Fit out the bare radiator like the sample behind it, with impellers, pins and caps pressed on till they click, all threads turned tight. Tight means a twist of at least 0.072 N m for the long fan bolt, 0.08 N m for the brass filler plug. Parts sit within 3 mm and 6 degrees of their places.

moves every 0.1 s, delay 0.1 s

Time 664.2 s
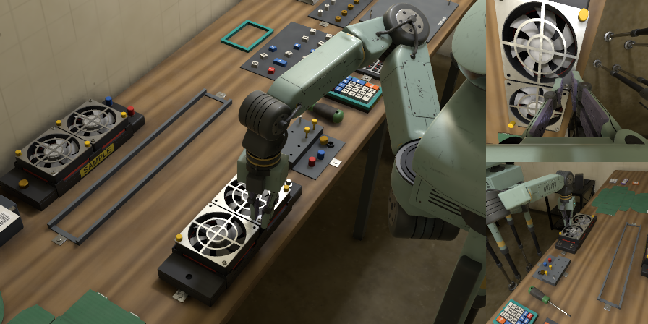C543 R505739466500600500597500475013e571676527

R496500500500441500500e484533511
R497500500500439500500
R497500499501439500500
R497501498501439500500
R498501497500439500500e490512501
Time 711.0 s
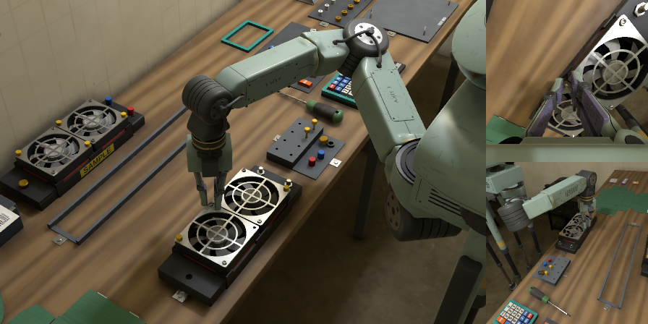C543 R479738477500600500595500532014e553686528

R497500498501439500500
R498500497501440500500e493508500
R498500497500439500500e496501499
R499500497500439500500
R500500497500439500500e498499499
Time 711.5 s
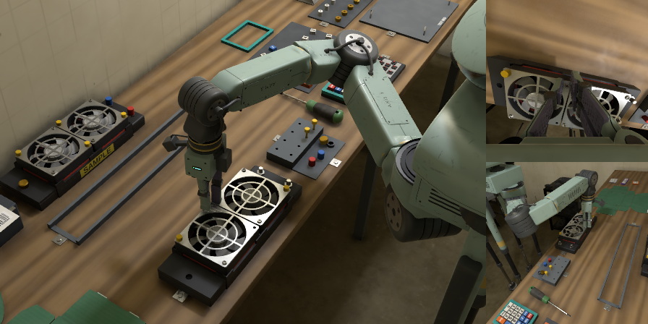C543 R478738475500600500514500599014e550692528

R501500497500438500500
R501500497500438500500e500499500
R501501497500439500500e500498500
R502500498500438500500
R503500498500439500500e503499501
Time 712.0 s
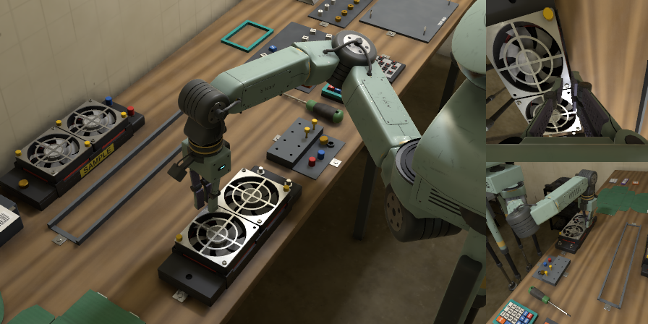C543 R479738474500600500423500564014e549691528

R503500499500439500500
R503499500500439500500e504495500
R503500501500438500500e504499501
R503500502500439500500e505500502
R503500502500439500500e504500501
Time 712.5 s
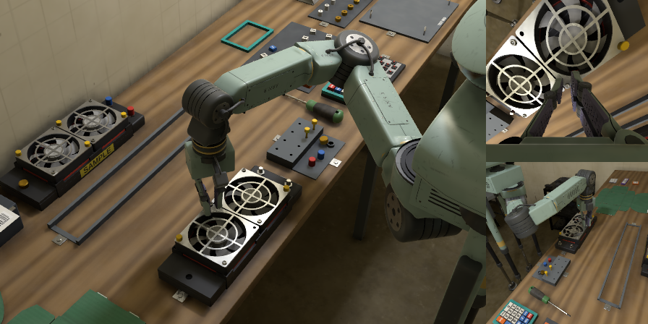C543 R481738474500600500414500450014e551692529

R502500502500438500500e502502501
R502500501500451500486e502501501
R500501501500475500500
hold
R500500501
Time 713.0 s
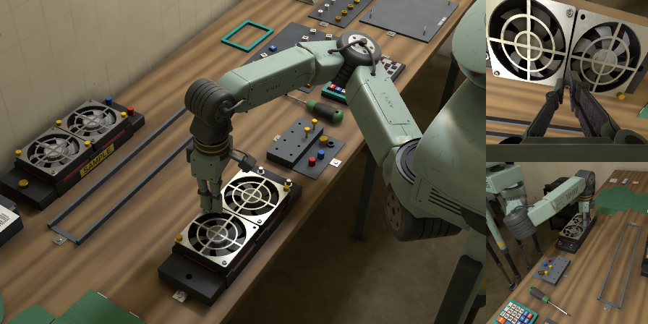C543 R481738474500600500464500407008e552692529

hold
hold
hold
hold
R500500500500514500500
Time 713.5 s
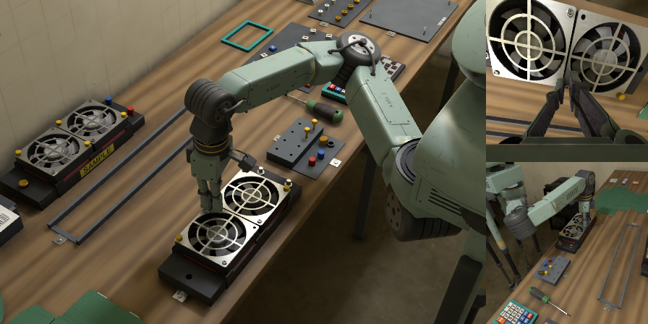C543 R481738474500600500464500407007e552692529

R499500499500537500500
R498500499500555500500
R498500499500561500500
R497500500500564500500
R497500500500564500500
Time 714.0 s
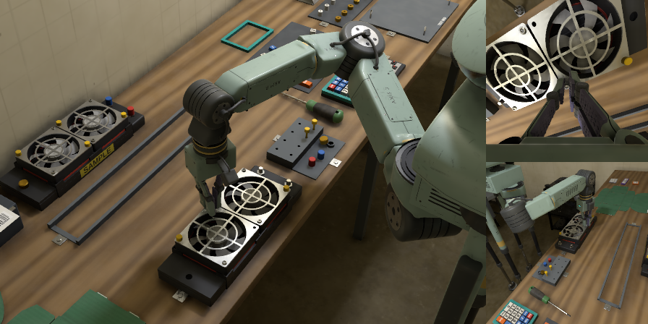C543 R480738473500600500409500458007e553685528

R497500501500564500500e500490496
R497500502500562500500e499499499
R498500503500564500500e498502500
R498500503500563500500
R499500504500564500500e501499500
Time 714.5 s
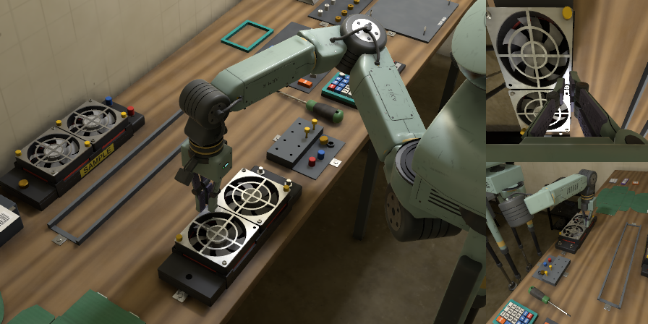C543 R478738474500600500431500573007e553679526

R500500504500563500500e502499500
R500500504500562499500e499504501
R501500504500563499500e502498500
R502500504500563499500e501503501
R503500504500562500500e504498500
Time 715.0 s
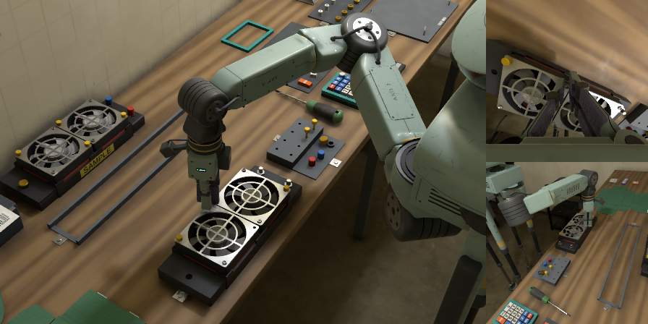C543 R478739475500600500536500593007e553680526

R503500503500562500500e503503502
R504500502500562499500e503498500
R504500502500563499500e501503501
R504500501500562500500e505496500
R504500500500562500500e503499501
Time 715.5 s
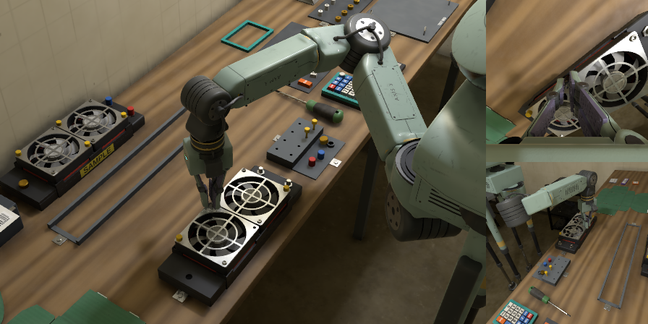C543 R479739477500600500600500508007e555680526

R504500499500561500500e503496499
R503500499499549500500e504493498
R502500500499524500500
R501500500
R500500500500501499500
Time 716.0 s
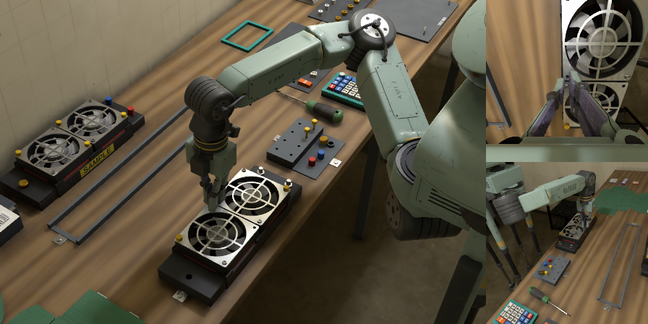C543 R481739476499600500584500445007e557677526

hold
hold
R500500500500500500510
R500500500500500500506
hold
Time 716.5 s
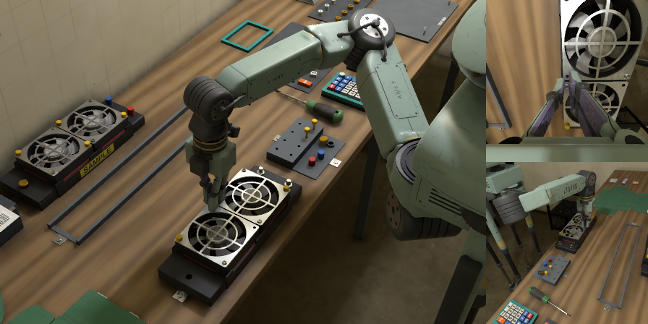C543 R481738476500600500583500445013e556677526

hold
R500500500500486500500
R498500501500462500500
R497500501500446500500
R497500500500440500500e491525506
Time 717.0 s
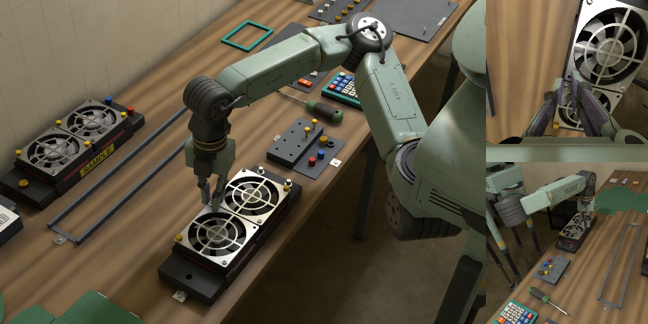C543 R480739477500600500599500487013e555682527

R497500499500438500500
R497501499500438500500
R497500499500437500500
R498500497500438500500e494508500
R498500497500438500500e496501499
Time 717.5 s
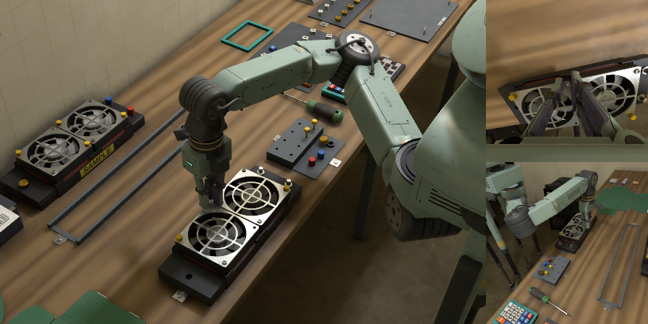C543 R479739476500600500554500584013e550692529

R499500497500439501500
R500500497500439501500e499498499
R500501497500438500500
R501500497501438500500e500494499
R502500497500439500500e501498500
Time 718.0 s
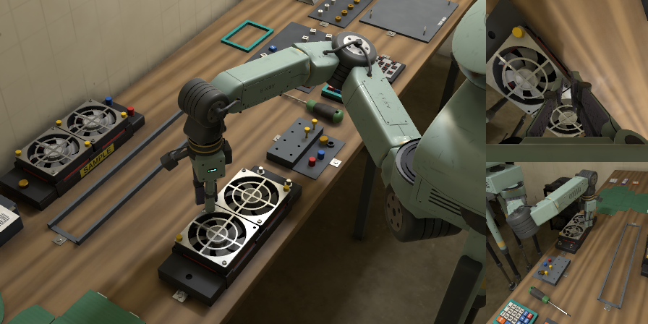C543 R478739474500600500449500586013e549692528

R503499498500439500500e500501500
R503500498500438500500e501500500
R503500499500438500500
R503500500500437500500e503497500
R503500501500437500500e504499501
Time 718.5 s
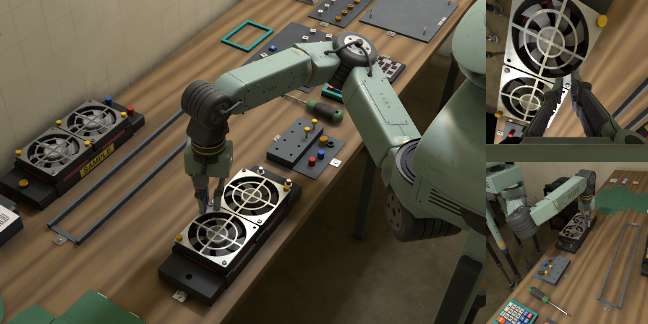C543 R480738473500600500400500502013e550692529

R503500501500440500500e503501501
R503500501500439500500e503501501
R502501502500438500500e502502501
R501500502500450500487e502501501
R500500501500475500500
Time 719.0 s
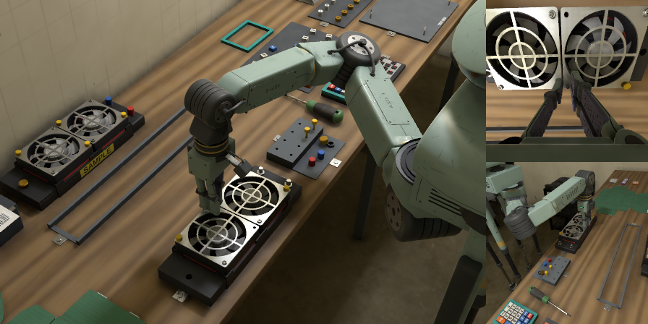C543 R481739474500600499458499409012e552692529

R500500501501493500500
hold
hold
hold
hold
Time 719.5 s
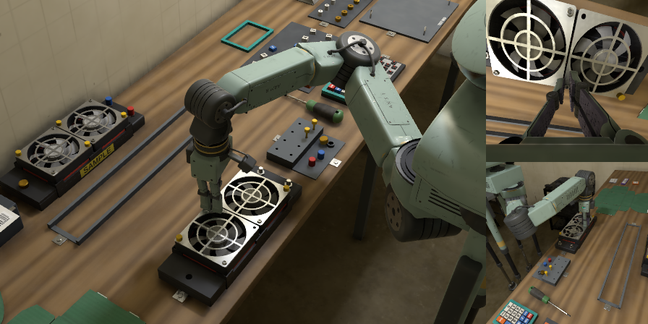C543 R481739474500600500464500407007e551692529

hold
R500500500500513500500
R499500499500537500500
R499500498500556500500
R498500499500562500500
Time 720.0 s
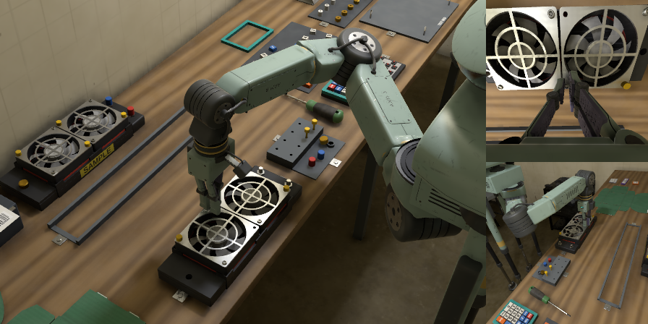C543 R481739474500600500427500432007e552688528

R498500499500563500500
R497500500500563500500
R497500501500564500500e501489497
R497500502500562500500e501494498
R498500502500564500500e498502500
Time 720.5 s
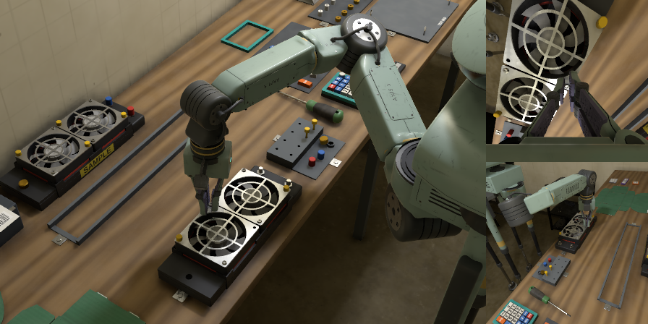C543 R479739473500600500406500535007e553680526

R498500503500563500500e501499500
R499500503500562500500e500502501
R499500504500562500500e502498500
R500500504500563500500e501503501
R501500504500564500500e504497500
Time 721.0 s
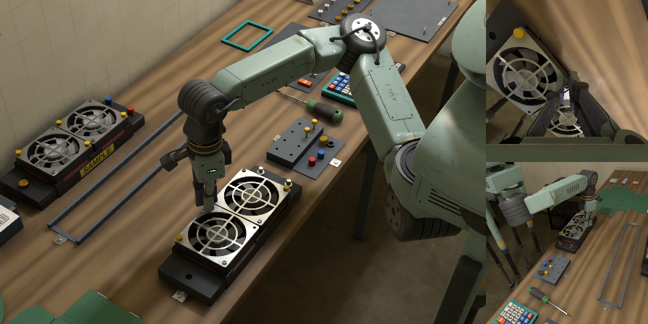C543 R478739475500600500491500600007e553680526

R502500504500563500500e503501501
R502500504500564500500e504497500
R503500503500563500500e502502501
R503500503500563500500e504498500
R504500502500562499500e503502502
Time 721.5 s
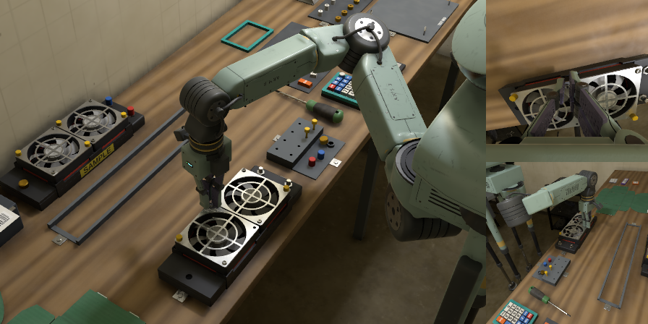C543 R479739476500600500586500550007e554680526

R504500501500561499500e503499501
R504500500499562500500e504493498
R504500500500561500500e504496499
R503500500500549500500e503498500
R502500500500525499500
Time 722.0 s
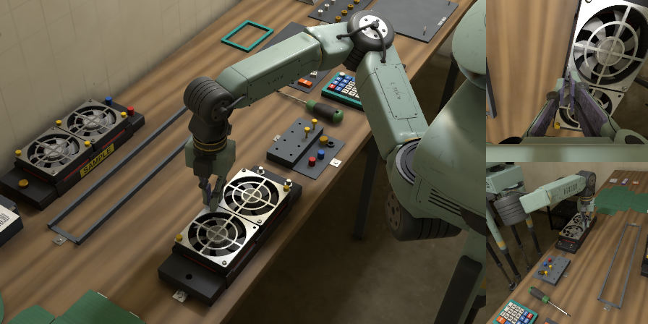C543 R480739476500600500587501450007e556679526

hold
hold
R500500500500499500510
R500500500500499500506
hold
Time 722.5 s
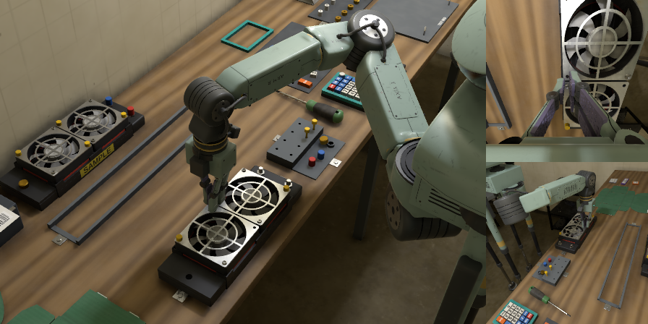C543 R481739476500600500584501445011e556678526

R500500500
R500500500500496500500
R499500501500475500500
R498500501500453500500
R497500501500441499500
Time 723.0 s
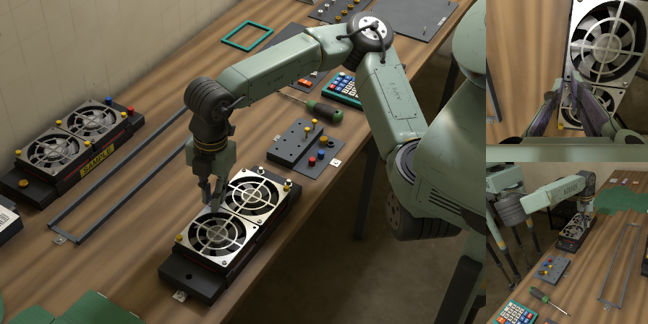C543 R480739476500600500597500476013e555682527

R496500500500439500500e490524505
R497500499500438500500e490524504
R497500498500437500500
R498500498500437500500e494511501
R498500497500439500500e496501499
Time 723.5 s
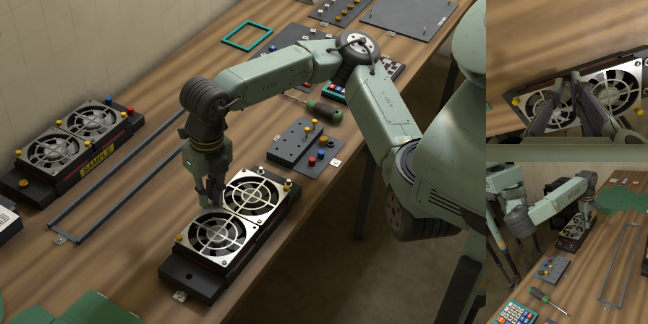C543 R479739476500600500564500577013e551692529

R499500497500438500500
R499500497501439500500e498497499
R500500497500438500500
R501500497500438500500e499501500
R501501497500438500500e501498500
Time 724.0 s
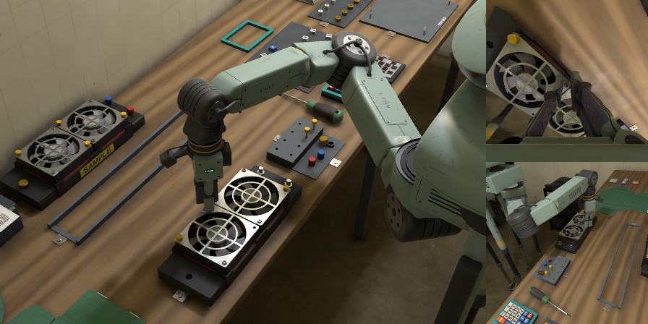C543 R478739474500600500459500591013e549692528

R502500498500438500500
R503499498500438500500e501499500
R503500498500438500500e501499500
R503500499500438500500e503499501
R503500500500438500500e504499501
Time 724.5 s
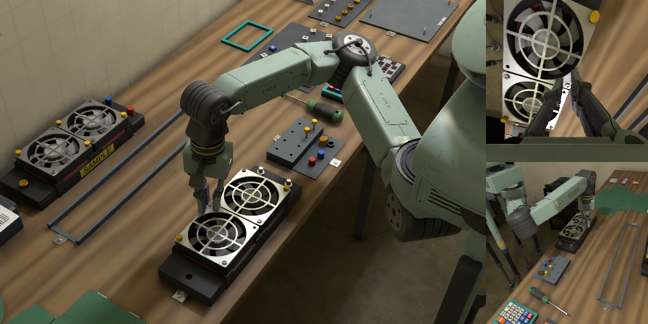C543 R480739473500600500400500503013e550692529

R503500501500438500500e503501501
R503500502500438500500e504496500
R502501502500437500500
R502500503500443500487e501505501
R501500501500462500500
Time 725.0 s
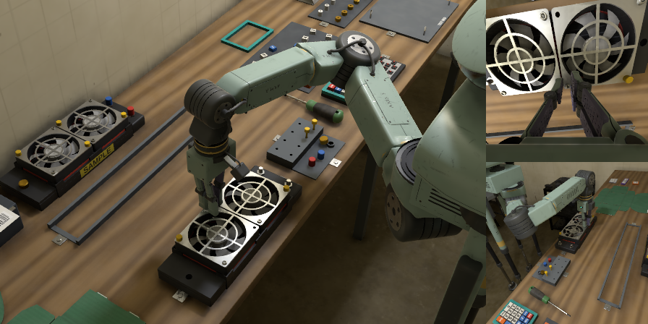C543 R481739474500600500452500412012e551693529

Re501495499
hold
hold
hold
hold
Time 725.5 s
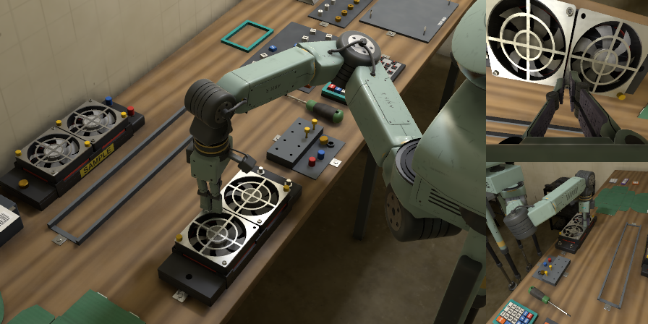C543 R481739474500600500463500407008e552692529

hold
R501500500500504500500
R500500500500524500500
R499500499500547499500
R498500498500559499500
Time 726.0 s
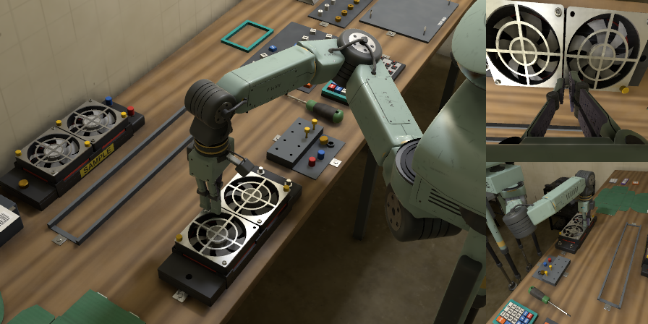C543 R481739474500600500435500424007e552689528

R498500499500563500500
R498500499500562500500
R498500500500561500500e501487496
R497500501500562500500e500494498
R497500502500563500500e499496498
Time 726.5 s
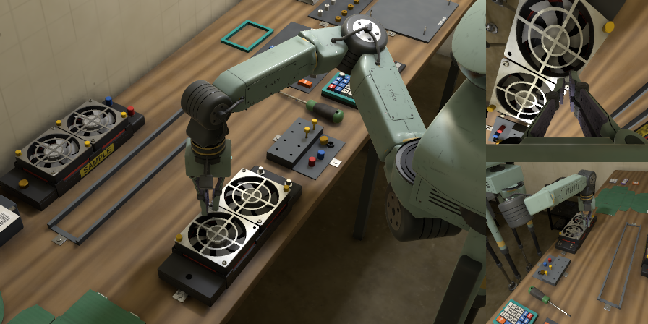C543 R479739473500600500403500525007e553681526

R498500502500563500500e499499499
R498500503500562500500e500498499
R499500503500563500500e500501500
R500500504500562500500e501500500
R500500504500561500500e501502501
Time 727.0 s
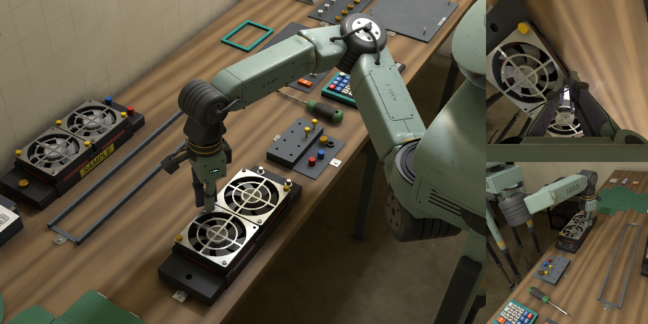C543 R478739475500600500481500598007e553680526

R501500504500562500500e503499501
R502500504500562500500e502502501
R502500503500561500500e503496499
R503500503500562500500e503501501
R503500502500562500500e504497500
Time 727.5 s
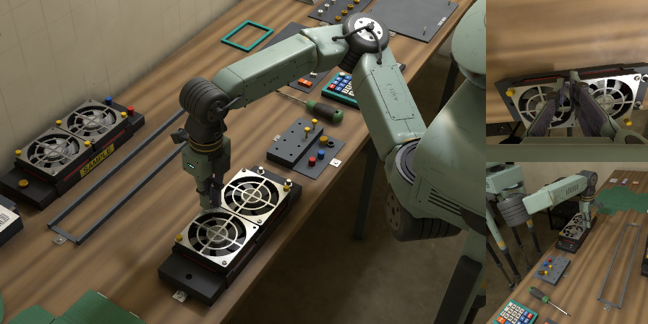C543 R479739476500600500580500561007e554680526

R504500502500562500500e502502501
R504500501499562500500e504496499
R504500500499563500500e506486496
R503500500500558499500e503493498
R502500500500537499500e500504502
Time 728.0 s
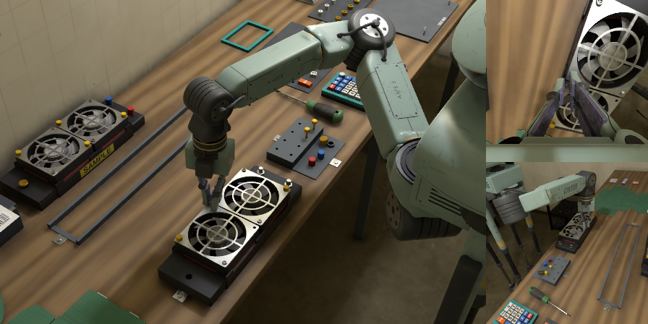C543 R480739476499600500594501465007e556677526

hold
R501500500500502500500
hold
hold
R501500501500500500510
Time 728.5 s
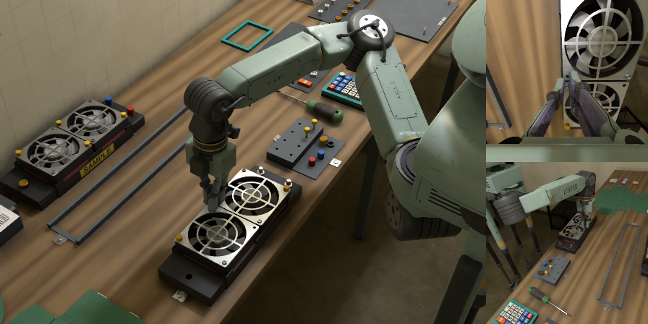C543 R480739476500600500583500445007e556678526

R501500501500500500506
hold
R500500500
R499500499500495500500
R498500500500475500500
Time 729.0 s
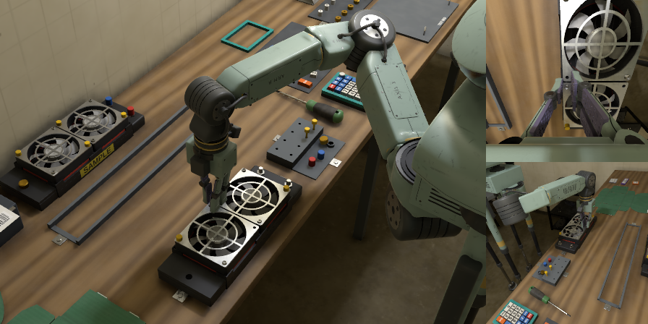C543 R481739476500600500584500445013e556678526

R497500501500452500500
R497500501500441500500e491523505
R497500500500439500500
R497500499500439500500
R497500498501438500500e489520502
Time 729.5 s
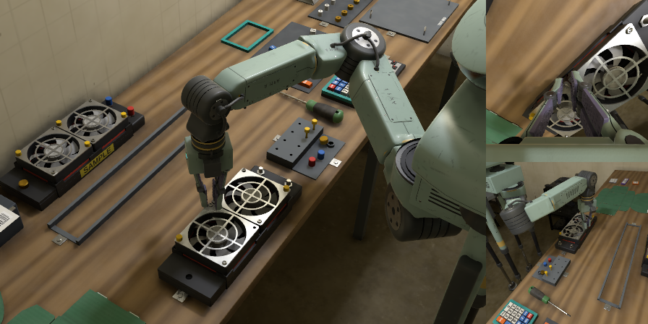C543 R479739476500600499591500542013e552689528

R498500498501439500500e491512500
R498500497500439500500e496501499
R499500497500439500500
R499500497500438500500e498498499
R500500497500438500500
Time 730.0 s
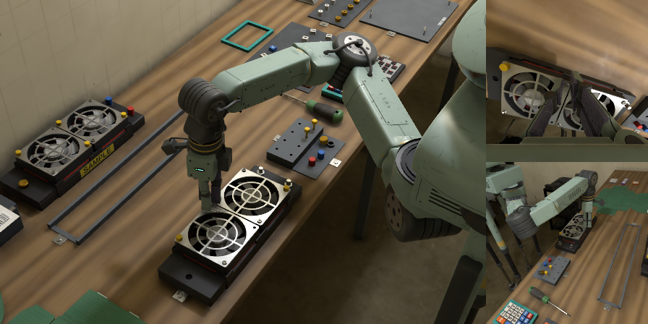C543 R478739475500600500502500600013e550692528

R501499497500439500500e499501500
R502500497500438500500e500497499
R502500498500439500500
R502500498500437500500e502496500
R503501498500438500500
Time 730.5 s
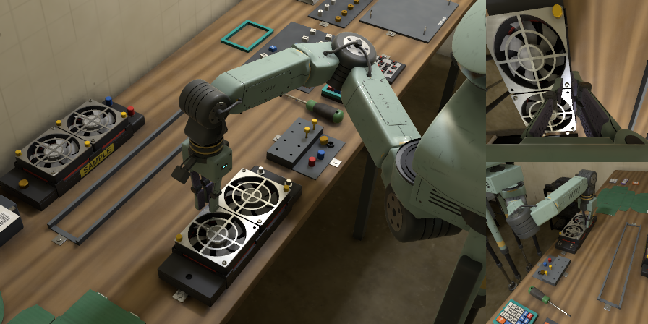C543 R479739474500600500411500545013e549692528

R503500499500439500500e501500500
R503500500500438500500e503498500
R503500502500439500500
R503500502500438500500e503498500
R502501502500439500500
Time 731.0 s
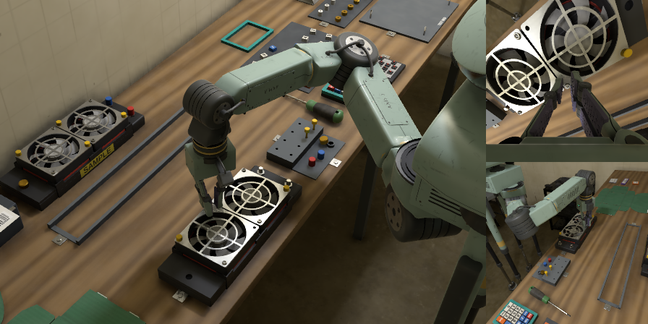C543 R481739474500600500420500439013e551692529

R502500502500443500486e505494500
R501501501500464500500e505490499
R500500501501485500500
hold
hold
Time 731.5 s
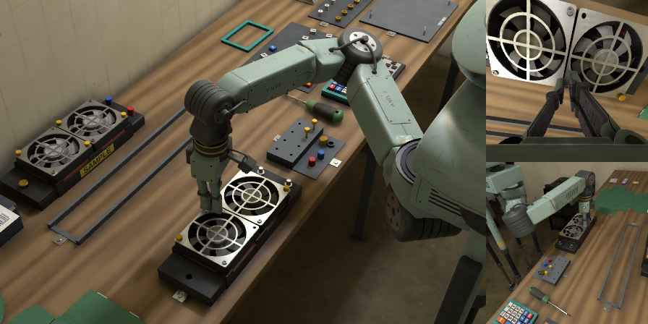C543 R481739474500600500464500407008e552690529

hold
hold
hold
R501499500500505500500
R500499499500525500500
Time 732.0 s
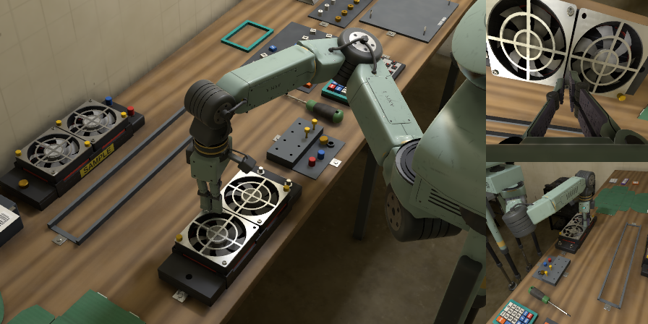C543 R481739474500600500462500408007e552690529

R499499499500548500500
R498499498500561500500
R498499499500562500500
R498499499500563500500e503483495
R498499500500562500500e500492497
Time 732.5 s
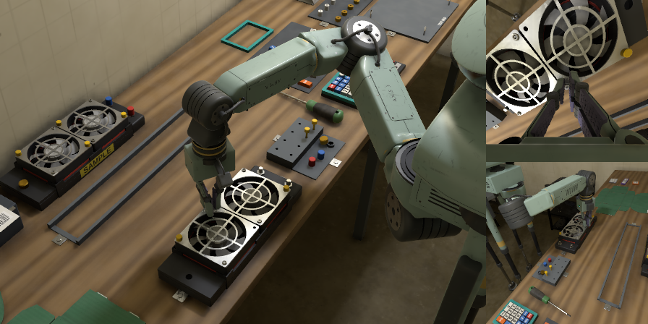C543 R480739473500600500402500481007e553680526

R497499501500562500500e499497499
R498499502500561500500e499500500
R498499502500562500500e499501500
R498499503500563500500e499501500
R499499503500562500500e500500500
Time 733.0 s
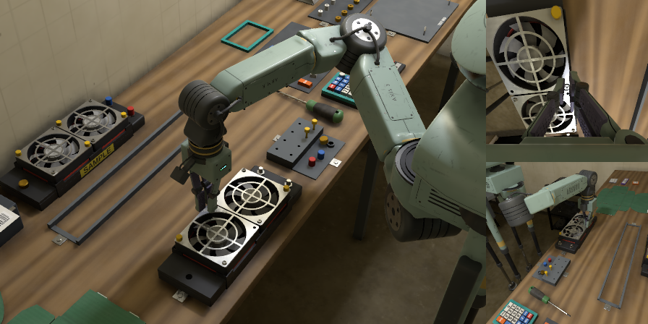C543 R478739474500600500440500580007e552680526

R500499504500562500500e501500500
R500499504500561500500e503500501
R501499504500562500500e502501501
R502499504500562500500e503496499
R502499503500563500500e503499500
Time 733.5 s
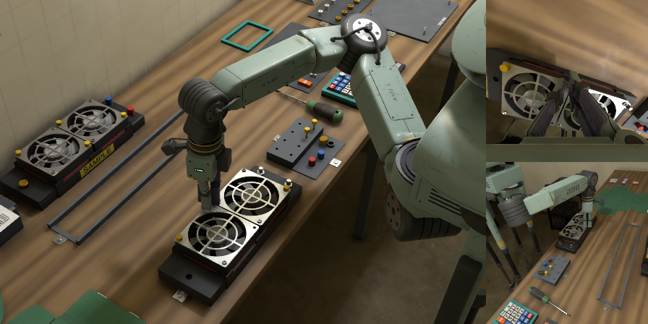C543 R478739476500600499545501589007e554680526

R503499503500563500500e503497499
R503499502500562500500e502502501
R504499502500562500500e504498500
R504499501500562500500e503501501
R504499500500563499500e504494499
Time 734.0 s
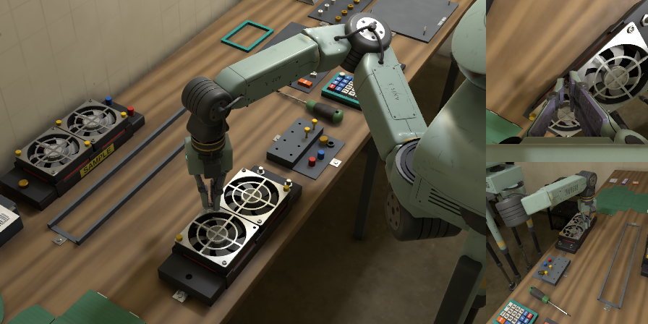C543 R480739476499600500600501497007e555680526

R503499500500557499500e503486495
R502499500500536500500
R501499500500514500500
R501499501500503500500
hold
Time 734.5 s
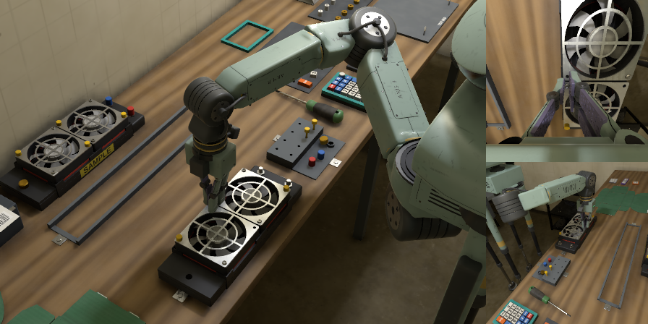C543 R480739476500600500583500445007e557676525

R501499501500500500510
R501499501500500500506
R500500500
R499500499500499500500
R499500499500495500500
